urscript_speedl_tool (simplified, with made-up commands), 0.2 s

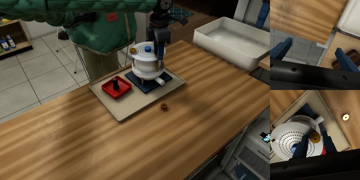R 71 437 664, 0 100 1, 22 1 -97, 36. L 409 283 613, 0 100 0, 75 0 67, 110. Camera 604, -3 69 73, 100 5 0

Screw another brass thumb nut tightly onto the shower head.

right: speedl(in_tool([0.002, 0.001, 0.002, 0.00, -0.02, -2.08]), a=5)
right: rq_move(171)
left: speedl(in_tool([0.000, 0.000, 0.000, 0.00, 0.00, 0.00]), a=5)
left: rq_move(0)
